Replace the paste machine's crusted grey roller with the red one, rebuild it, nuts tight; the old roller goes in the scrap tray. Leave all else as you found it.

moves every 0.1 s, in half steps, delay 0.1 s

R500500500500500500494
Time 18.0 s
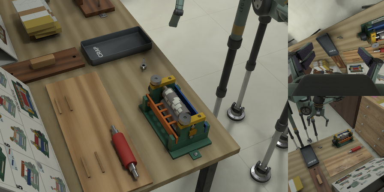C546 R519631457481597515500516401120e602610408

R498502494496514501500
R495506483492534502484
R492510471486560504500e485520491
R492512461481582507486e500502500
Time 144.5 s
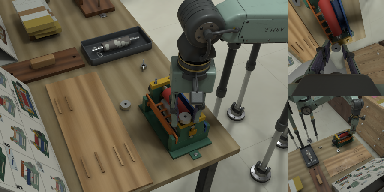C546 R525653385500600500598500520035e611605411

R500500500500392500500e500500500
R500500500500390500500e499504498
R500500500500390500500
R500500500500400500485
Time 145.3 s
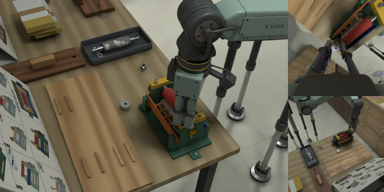C546 R525652385500600500545500589026e611604411

R500502500500608500500
R498502501500610500500
R498502501500612500500
R498502501500610500500
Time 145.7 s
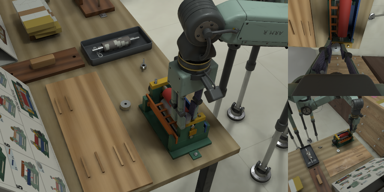C546 R525652385500600500596500528025e610610409

R500502500500610500500
R500500500502610499500
R501502502502610499500e499510496
R501502502500608500500e500498500
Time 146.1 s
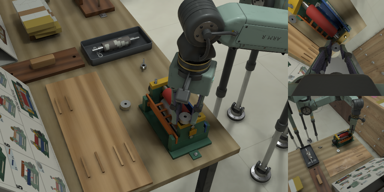C546 R525653385500600500585500447025e610614407

R501502502500608500500
R501502502500610500500e499510496
R501502502500608500500e501494502
R501502502500608500500
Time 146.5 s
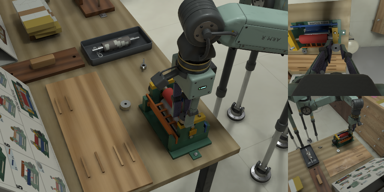C546 R525653385499600500520500402025e610614407

R500502500499610498500e498506499
R500502500499612498500e501492502
R502502499500610500500
R502502499500610500500
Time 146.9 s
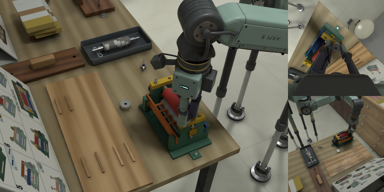C546 R525653385499600500441500419025e610614407

R502502499499610498500e501496502
R500502500499608498500
R502502499500610500500e499506498
R502502499500610500500e503492503
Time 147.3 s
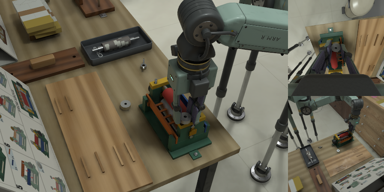C546 R525653385500600500401500489025e610615407

R499502498500610500500
R499502498500610500500e497508497
R499502498500608500500
R499500498498602501500
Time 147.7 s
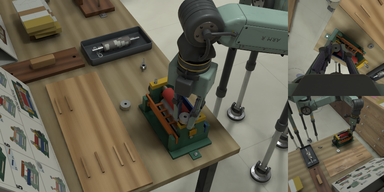C546 R525653385500600500425500566025e609616407

R499500498498562501500
R499500498500522500500
R499500498500504500500
hold
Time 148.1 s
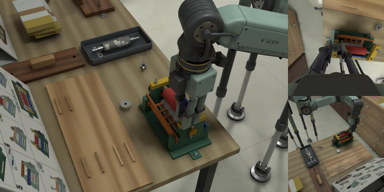C546 R525653385500600500446500584025e609618406

R499500498498498501510
R499500498498492501500
R498500501500478500500e504476507
R498500501500444500500e504458514
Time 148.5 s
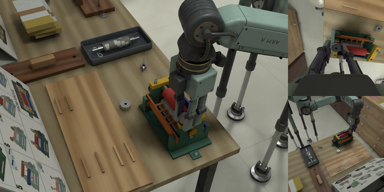C546 R525653385500600500440500580035e610615407

R500500500500410500500
R502500499500394500500
R502500499500390500500e503486505
R500498500501392502500
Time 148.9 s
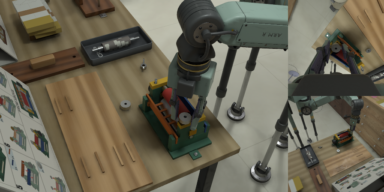C546 R525653385500600500402500519035e610610409

R500500500501390502500
R500500500500392500500
R498500501500390500500
R500500500500392500500e499492504
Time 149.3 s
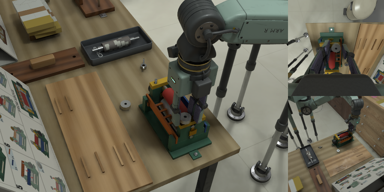C546 R525653385500600500420500439035e611605411

R500500500500392500500e501512496
R500500500500392500500
R500500500500390500500e500498500
R500498500500392500500e502502499
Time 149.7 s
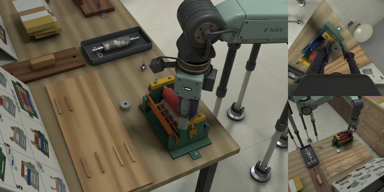C546 R525653385500600500490500400035e611605411

R500502500500390500500e500500500
R500500500500392500500e499504498
R500500500500390500500
R500500500500390500500e499504498
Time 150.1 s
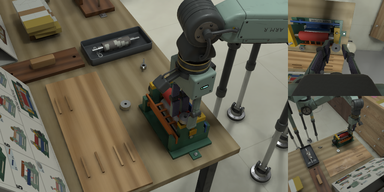C546 R525653385500600500567500426035e611605411

R500500500500392500500
R500500500500390500500e499504498
R500498500500392500500e501506498
R500500500500390500500
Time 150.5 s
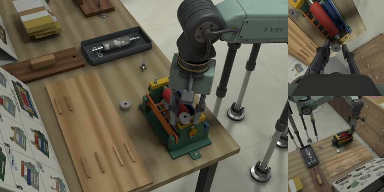C546 R525653385500600500600500497035e611606411

R500500500500388500500e500500500
R500500500500390500500
R500502500500390500500e499504498
R500500500500392500500e499506498
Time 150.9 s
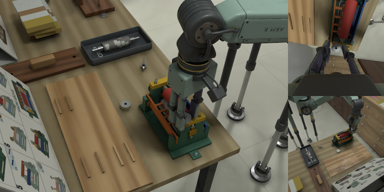C546 R525653385500600500569500573035e611605411

R500500500500400500485
R500500500500444500500
R500500500500500500500
R500500500500552500500
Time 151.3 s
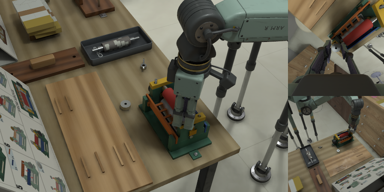C546 R525653385500600500534500594026e611604411

R500500500500590500500
R500500500500608500500e498534484
R500500500500612500500
R500500500500608500500
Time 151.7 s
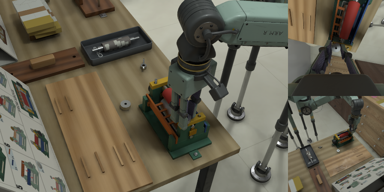C546 R525653385500600500589500545025e610610409

R500500500500606500500
R500500500500608500500
R500500500500610500500
R500500500500610500500e500502500
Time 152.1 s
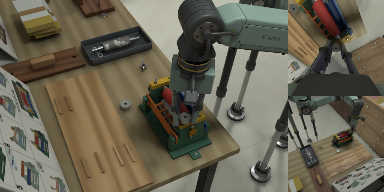C546 R525653385500600500594500465025e610615407

R500500500500608500500
R500500500500608500500
R500500500500608500500e501492502
R500500500500610500500
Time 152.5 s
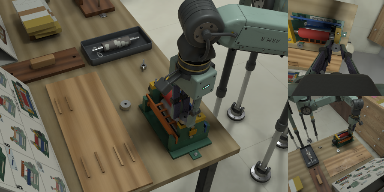C546 R525653385500600500538500408025e610615407

R500500500500608500500
R500500500500610500500e501496502
R500500500500608500500e503486505
R500500500500608500500
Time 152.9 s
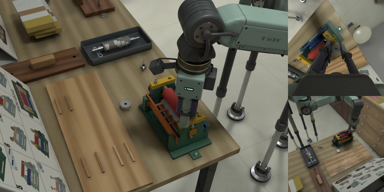C546 R525653385500600500458500409025e610614407

R500500500500608500500e500500500
R500500500500612500500e501494502
R500500500500608500500
R500500500500608500500e499508498
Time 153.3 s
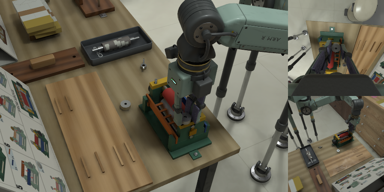C546 R525653385500600500405500470025e610615407

R500500500500608500500e503492503
R500500500500608500500
R500500500500608500500
R500500500500610500500e502496501
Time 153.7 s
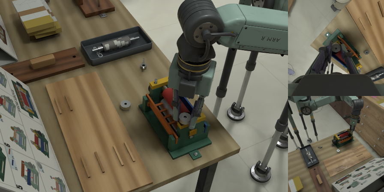C546 R525653385500600500413500549025e609616407

R500500500500602500500
R500500500500562500500e502498501
hold
hold
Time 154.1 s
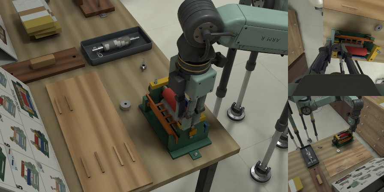C546 R525653385500600500446500584025e610615407

R500500500500500500500
R500500500500498500510
R500500500500492500509
R500500500500480500500
R500500500500444500500
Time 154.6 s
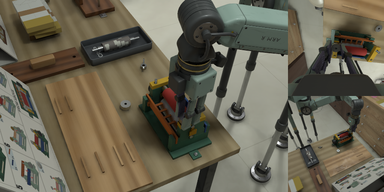C546 R525653385500600500440500580025e610614407

R500500500500408500500
R500500500500394500500
R500500500500390500500
R500500500500390500500
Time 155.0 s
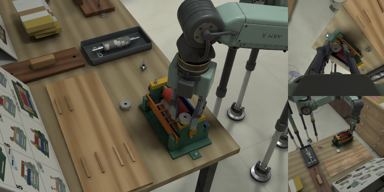C546 R525653385500600500402500518034e610610409

R500498500500390500500
R500498500500390500500
R500500500500392500500e503492503
R500500500500392500500
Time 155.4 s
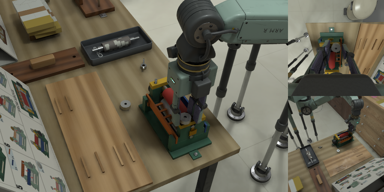C546 R525653385500600500420500440034e611606410

R500502500500392500500e502500501
R500500500498390501500e502504499
R500500500500390500500e502500501
R500498500500390500500e499502498
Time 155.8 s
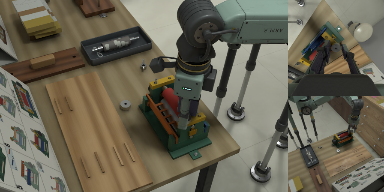C546 R525653385500600500490500400034e611605411

R500500500500390500500
R500502500500390500500e499504498
R500500500500390500500
R500500500500392500500e501496502
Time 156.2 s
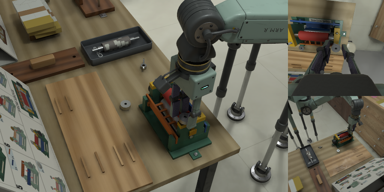C546 R525653385500600500567500425034e611605411

R500498500500390500500e499504498
R500500500500390500500
R500502500500390500500e499504498
R500500500500392500500e499504498
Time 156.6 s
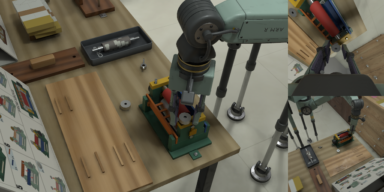C546 R525653385500600500600500498034e611605411

R500500500500390500500e499506498
R500498500500392500500e499502498
R500500500500390500500
R500500500500392500500e500500500
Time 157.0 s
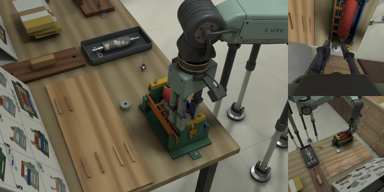C546 R525653385500600500569500573034e611604411

R500500500500398500486
R500502500500444500500e500502500
R500500500500498500500
R500500500500552500500
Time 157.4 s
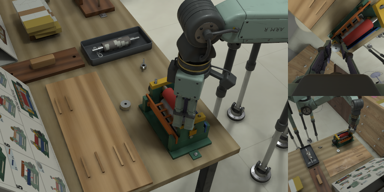C546 R525653385500600500533500594026e611605411

R500500500500590500500
R499500498500608500500
R499500498500610500500
R499500498500610500500
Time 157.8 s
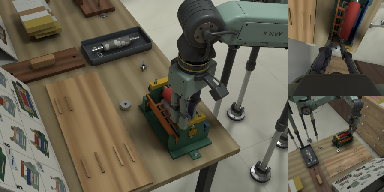C546 R525653385500600500588500547025e610610409

R499500498500610500500
R499500498500610500500
R499500498500610500500e499512496
R498500501500610500500e500500500
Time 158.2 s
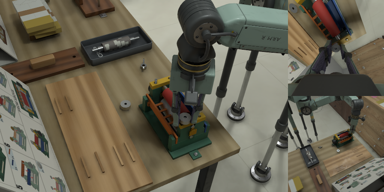C546 R525653385500600500594500466025e610614407

R498500501500608500500
R498500501500610500500e499512496
R498500501501610502500e502494501
R498500501500610500500
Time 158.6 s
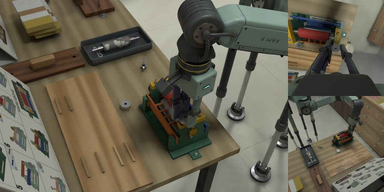C546 R525653385500600500539500408025e610614407

R498500501500608500500e502506499
R498500501500610500500e503494503
R499500502500608500500
R501500502500610500500
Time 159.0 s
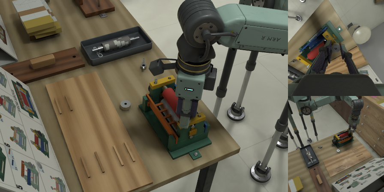C546 R525653385500600500460500409025e610615407

R501500502500610500500e502496501
R501500502500610500500
R501500502500612500500e499506498
R501500502502608499500e501494502
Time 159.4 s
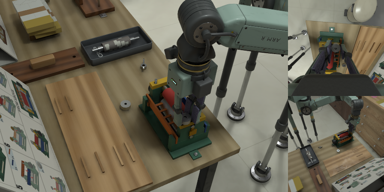C546 R525653385500600499405500468025e610615407

R501500502502610499500e501492502
R501500502500610500500
R501500502500608500500e500502500
R502500499500610500500e501490504
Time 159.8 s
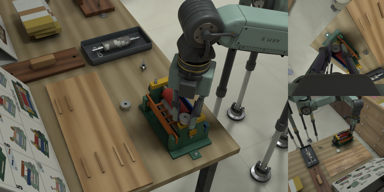C546 R525653385499600500413500549025e610615407

R502500499500600500500
R502500499500564500500
hold
R500500500500504500500
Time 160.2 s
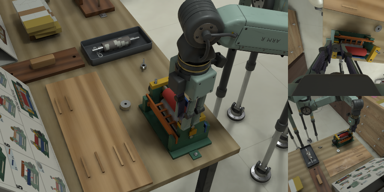C546 R525653385499600500446500584025e610615407

hold
R502500499500498500510
R502500499500492500509
R502500499499478498500
R500500500500444500500
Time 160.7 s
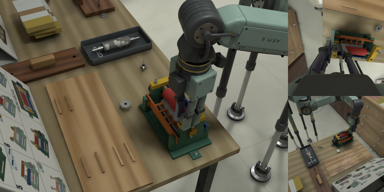C546 R525653385500600500442500582033e610615407

R498500501500410500500
R500500500500394500500
R500498500500394500500
R500500500500392500500
